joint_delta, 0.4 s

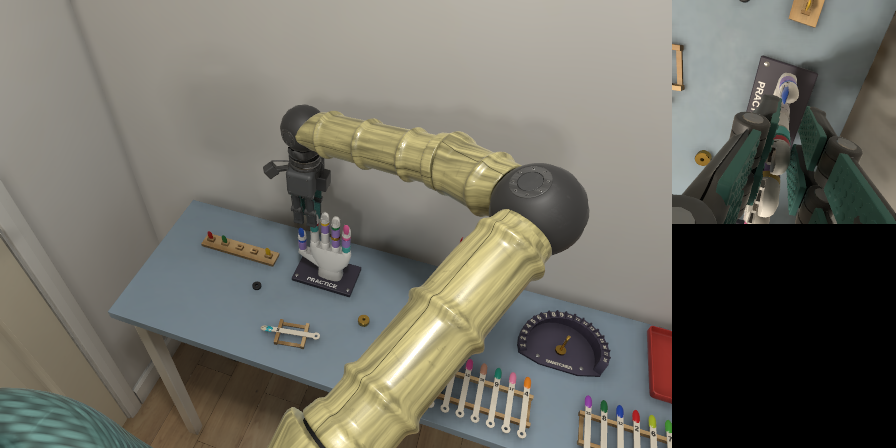R joints 118 43 55 103 -72 -72 -25, 752 -218 982, 0 0 -100, 97 -25 0, 17. Torso joints 632. Base. Camera -42 -338 1824, 67 5 -74, 8 -100 0

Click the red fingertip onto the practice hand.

R500500500500500500499515 B500500500
